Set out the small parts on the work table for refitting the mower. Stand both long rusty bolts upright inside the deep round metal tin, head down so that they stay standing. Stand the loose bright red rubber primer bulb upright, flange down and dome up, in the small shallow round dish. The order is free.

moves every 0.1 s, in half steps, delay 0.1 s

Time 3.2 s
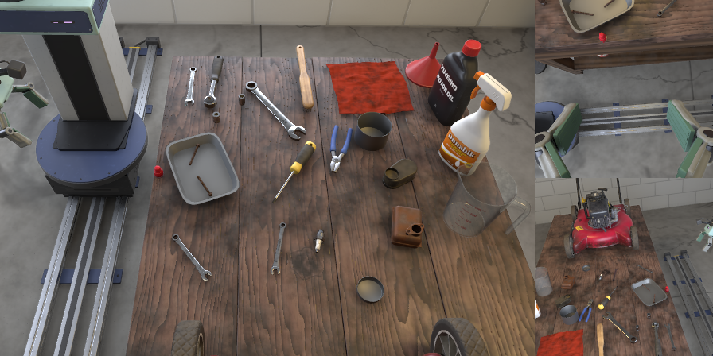C554 R395677410548588499497501400096e363631435

hold
R506504503
R517512506
R538530513499502503500
R558548520500504504460
R576564527500504507460
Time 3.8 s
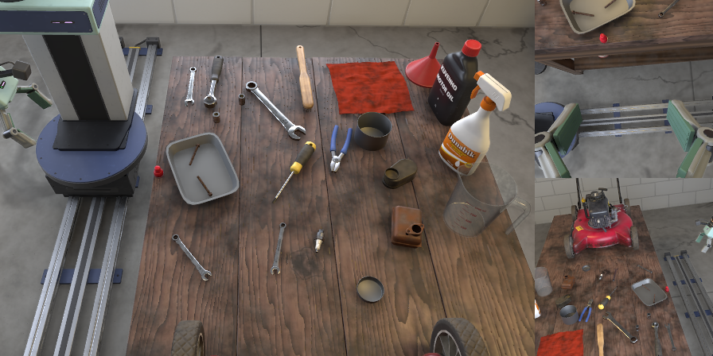C554 R398680411547588499496501400096e367634437

R588572532500504507460
R595574535500504507460
R596576534501506506473
R596578534501506506500
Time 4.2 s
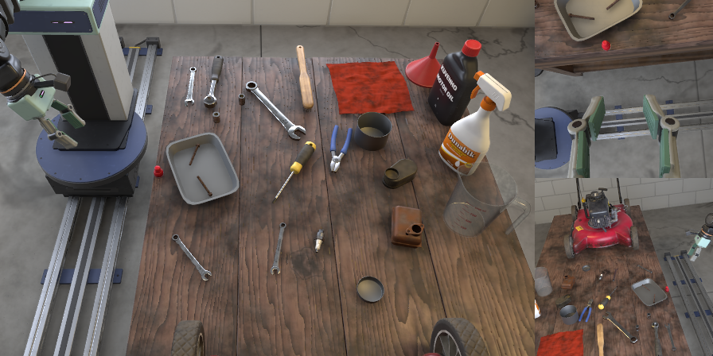C554 R412691417544590498494500400043e381643442

R594582531501506506500
R591586528500506507500
R587590526500504507500
R574592519500504507500
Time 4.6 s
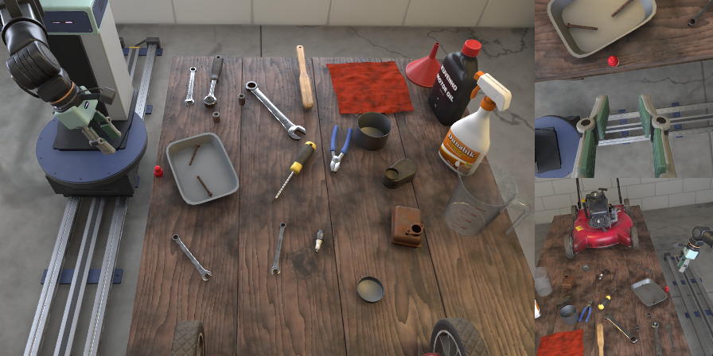C554 R429707422539592496490500400036e395654446

R561590513501504506500
R542576505500504504500
R529558502
R516536500
